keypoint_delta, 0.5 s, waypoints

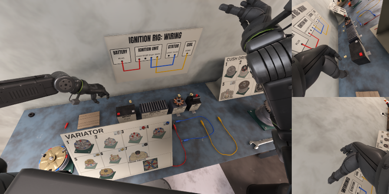R 239 86 386, -51 -17 84, 86 -4 51, 81, tips 13 -10 103, 18 89 104, 3 90 105, -11 90 102, -24 88 86. L -224 479 361, 0 100 3, -84 2 -54, 24, tips 13 -14 105, 13 -64 105, 6 -36 63, -9 -33 56, -18 -33 50. Base. Camera 674, 0 78 62, 100 0 0

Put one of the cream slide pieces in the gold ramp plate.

R500500500500500500500500500 L537456537520501500481500506t501488498i501511498m499500499r500499499l500500500 B500500500
